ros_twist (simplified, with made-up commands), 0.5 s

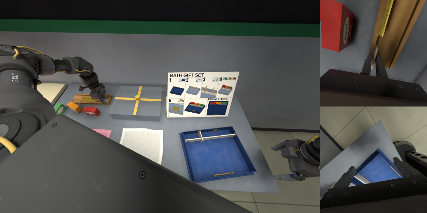R 401 -375 165, 0 0 -100, -100 0 0, 110. L 415 625 41, 0 0 -100, 92 38 0, 14. Base. Head 25 54. Camera 116 31 683, 53 25 -81, 42 -91 0

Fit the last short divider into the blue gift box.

right_twist: {linear: {x: 0.000, y: 0.000, z: 0.000}, angular: {x: 0.00, y: 0.00, z: 0.00}}
right_gripper: {position: 0.110}
left_twist: {linear: {x: 0.000, y: 0.000, z: 0.027}, angular: {x: 0.00, y: 0.00, z: 0.00}}
left_gripper: {position: 0.000}
cmd_vel: {linear: {x: 0.000, y: 0.000}, angular: {z: 0.000}}
head: {pan: 0.00, tilt: 0.00}
